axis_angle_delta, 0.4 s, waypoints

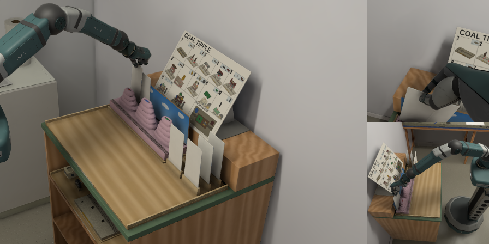R 745 389 230, 6 47 -88, 100 -7 3, 0, tips 15 39 124, 17 51 125, 6 45 63. Camera -8 -1338 1161, 42 73 -54, 89 -46 7

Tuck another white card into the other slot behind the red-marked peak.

position: -0.2 1.4 -1.3; rotation: -0.69 0.00 0.73 7.2; thumb: 0.3 1.0 -0.3; index: 0.2 -1.0 -0.4; middle: 0.0 -0.1 0.1
